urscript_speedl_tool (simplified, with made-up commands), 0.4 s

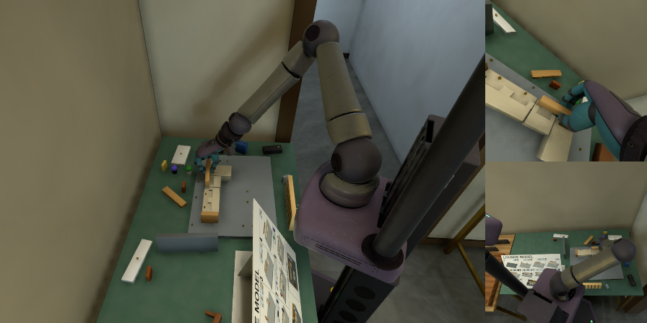R -96 808 821, 0 100 0, -100 0 0, 10, tips 16 34 124, 25 59 125, 6 60 125, -10 43 56, -22 41 51. Base. Camera 889, 3 68 73, 100 -4 0

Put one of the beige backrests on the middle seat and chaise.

speedl(in_tool([0.000, 0.001, 0.006, -0.02, 0.04, 0.01]), a=5)
rq_move(255)
set_thumb([0.000, 0.000, 0.000])
set_index([0.000, 0.000, 0.000])
set_middle([0.000, 0.000, 0.000])
set_ring([0.000, 0.000, 0.000])
set_little([0.000, 0.000, 0.000])
set_base([0.000, 0.000, 0.000])
